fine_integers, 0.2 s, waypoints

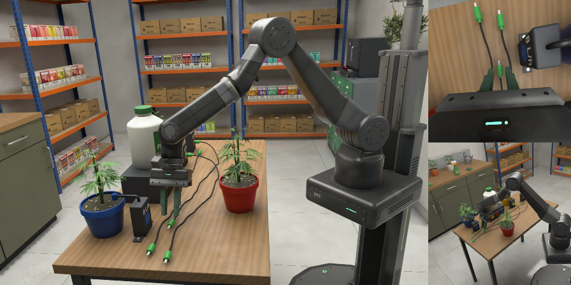R 664 -190 46, 25 23 -94, 68 -74 0, 25. Base. Camera 985 547 513, -52 -79 -32, -82 56 -5
66419,-18964,4596,-27745,-10828,-4850,2515,0,0,0

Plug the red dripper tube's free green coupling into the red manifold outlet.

66444,-19030,3317,-27746,-10827,-4846,2515,-4,8,0
